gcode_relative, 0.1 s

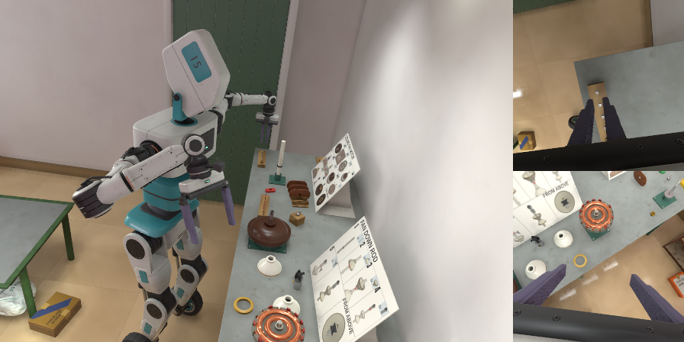R 425 -348 320, 39 -12 -91, -34 -94 -3, 128. L 91 791 95, 0 -2 -100, 94 33 0, 18. Base. Camera 857 -1131 1024, -33 81 -48, 89 43 11

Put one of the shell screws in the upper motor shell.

T2 G91 G1 X-0.8 Y1.1 Z-0.8
